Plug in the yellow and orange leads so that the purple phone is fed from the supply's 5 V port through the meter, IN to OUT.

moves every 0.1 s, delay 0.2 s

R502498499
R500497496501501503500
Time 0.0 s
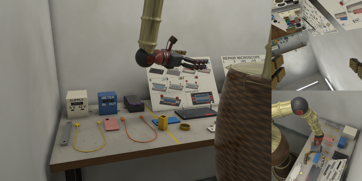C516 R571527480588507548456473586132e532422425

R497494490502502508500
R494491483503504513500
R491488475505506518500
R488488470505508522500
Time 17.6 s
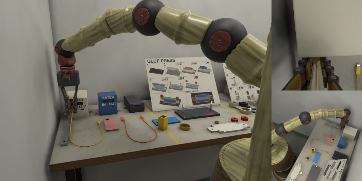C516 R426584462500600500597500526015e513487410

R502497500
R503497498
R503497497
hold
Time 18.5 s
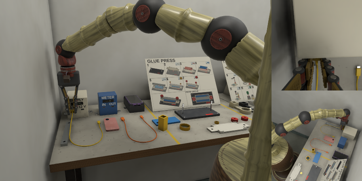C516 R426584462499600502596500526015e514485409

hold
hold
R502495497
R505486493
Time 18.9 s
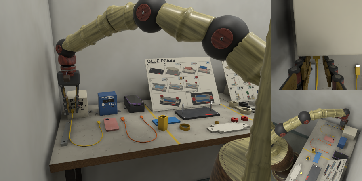C516 R426583462499600502596500526027e514485409

R510480488502500503509
R518480485505500508500
R525483483507500512500
R531488484508500514500
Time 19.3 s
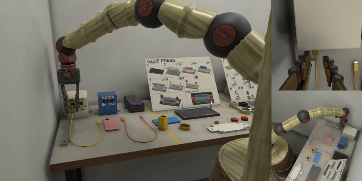C516 R428580459498600503596501526027e517479406

R534493485508500515500
R540498487509501515500
R546501488509501514500
R547505489506501510500
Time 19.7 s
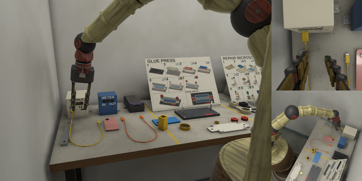C516 R438576454481597513595515527036e535457397

R543508491503501505500
R533512494
R523515497501500499500
R513511498
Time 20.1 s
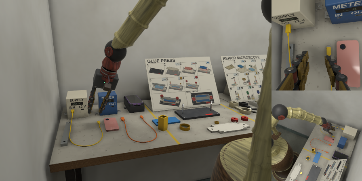C516 R459578449463590524591530528036e551447390

R507505498
hold
hold
R500498500499500500484
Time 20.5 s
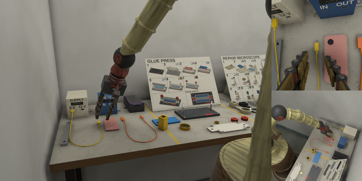C516 R465583448464590524591529528036e552447390

R497499503498500498500
R493501506497500495500
R491503507494500490500
R491504507491499486500
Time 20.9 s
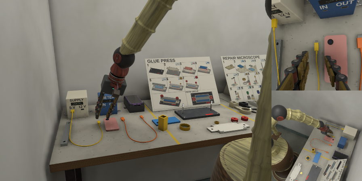C516 R465583448464590524592529528036e551447391

R493504506489499484500
R495504505488500483500
R497506504490500485500
R497508503493500489500
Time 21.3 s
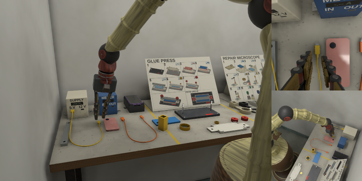C516 R460586452483598511596514526020e542454397

R499509501496500494500
R500507500
R501503500
hold
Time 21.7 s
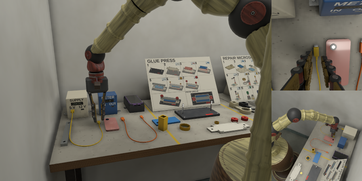C516 R459590453500600500597500525020e532463404

hold
hold
hold
R500499500
R499500500
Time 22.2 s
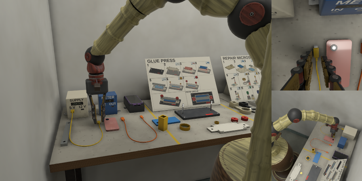C516 R459591453500600500597500525020e532464404

R499502500
R500503499
R501504499
R501504499
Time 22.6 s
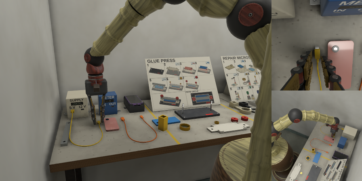C516 R458592453500600500597500525020e531465404

R502503499
R501501499
R501500500
R502500500500500500480
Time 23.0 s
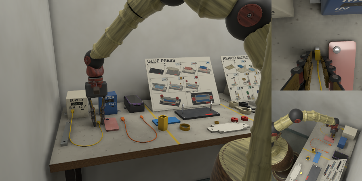C516 R458594453500600500597500525020e530466405

hold
hold
hold
hold
hold
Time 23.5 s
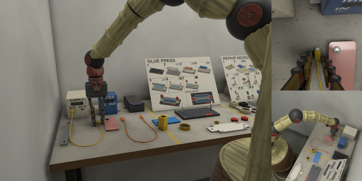C516 R458594453500600500597500526020e530466405

R502499499
hold
hold
hold
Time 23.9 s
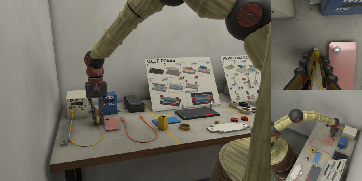C516 R458595453500600500597500525012e530466405

R502491499
R503481500
R505468503
R509463507
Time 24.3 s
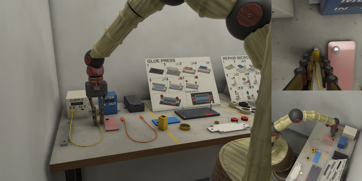C516 R458593453500600500597500525011e531465405

R514471515
R518485523
R514500526
R506507524
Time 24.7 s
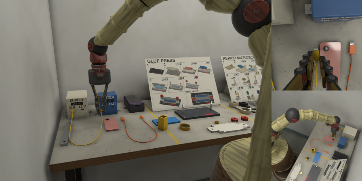C516 R461581457500600500597500525011e536459404

R500508518
R499502513
R500498506
hold
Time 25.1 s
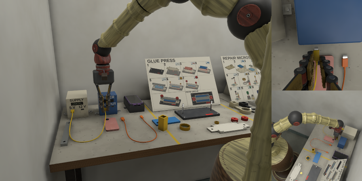C516 R464584468501600499597500525011e536463409

hold
hold
R500499501
R500499502500499500500
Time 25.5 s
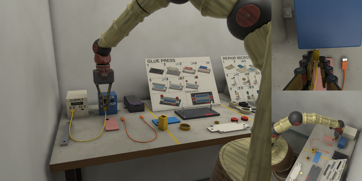C516 R464583469500600500597500525011e536464410

R500499503
R500499503
R500499502
R500498502
